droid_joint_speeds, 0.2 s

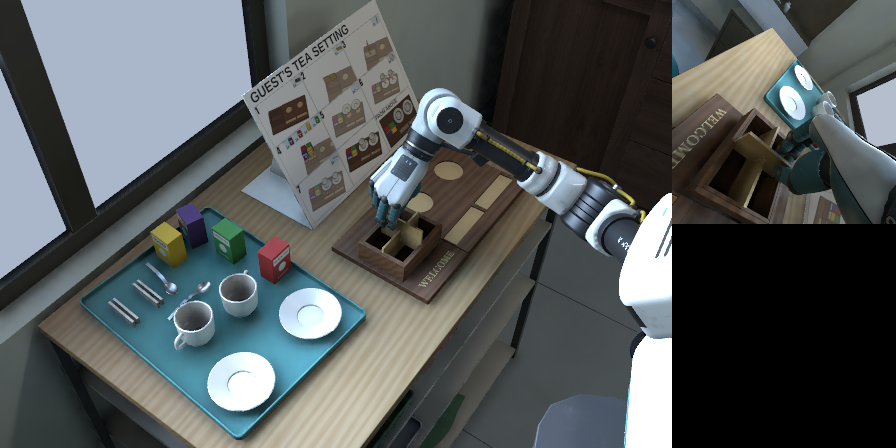R joints 38 59 94 93 -93 -63, 516 -426 83, 17 -2 -98, 31 95 4, 0, tips 14 40 124, 24 54 125, 6 54 125, -10 43 56, -22 42 51. Torso joints 178. Base. Camera 293 491 1061, 24 -65 -72, -94 -33 -1

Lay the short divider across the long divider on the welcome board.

[-0.05, -0.01, 0.00, -0.01, 0.04, -0.03, 1.00, 0.000, 0.000, 0.000, 0.000, 0.000, 0.000, 0.000, 0.000, 0.000, 0.000, 0.000, 0.000, 0.000, 0.000, 0.000, 0.000, 0.000, 0.000, 0.00]
